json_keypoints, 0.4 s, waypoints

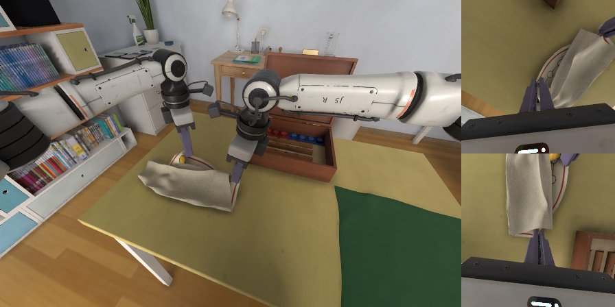R 476 -17 55, 7 16 -99, 93 -37 0, 2. L 582 138 60, 0 0 -100, -91 -42 0, 8. Base. Head 0 42. Camera 154 0 433, 74 0 -67, 0 -100 0
{"right": {"points": [467.6, -35.5, 173.1, 465.1, -12.3, 54.9, 485.9, -20.7, 54.9]}, "left": {"points": [582.2, 138.5, 179.5, 569.5, 132.7, 59.6, 594.6, 144.2, 59.5]}, "base": [0.0, 0.0, 0.000], "head": [-0.001, 0.731]}

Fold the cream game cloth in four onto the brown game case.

{"right": {"points": [452.4, -46.5, 208.4, 453.3, -23.7, 90.2, 470.8, -33.5, 90.1]}, "left": {"points": [588.6, 143.6, 214.5, 578.0, 137.2, 94.5, 599.3, 149.6, 94.5]}, "base": [0.0, -0.1, 0.000]}
